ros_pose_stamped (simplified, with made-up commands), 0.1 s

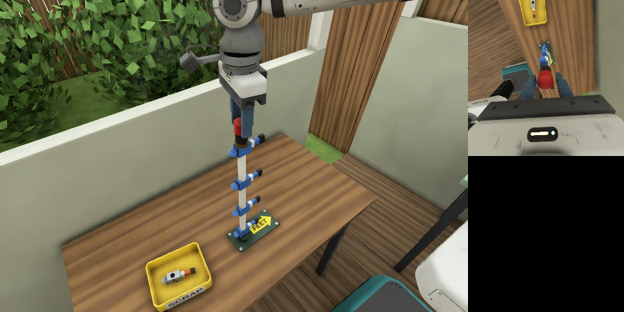R 527 420 452, 0 0 -100, 99 -16 0, 41. Camera 174 643 751, 64 -37 -68, -52 -85 -3
pose: {position: {x: 0.5270, y: 0.4196, z: 0.4521}, orientation: {x: 0.762, y: 0.647, z: 0.001, w: 0.002}}
gripper: {position: 0.0406}

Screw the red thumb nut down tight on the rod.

pose: {position: {x: 0.5263, y: 0.4198, z: 0.4529}, orientation: {x: 0.553, y: 0.833, z: -0.002, w: -0.002}}
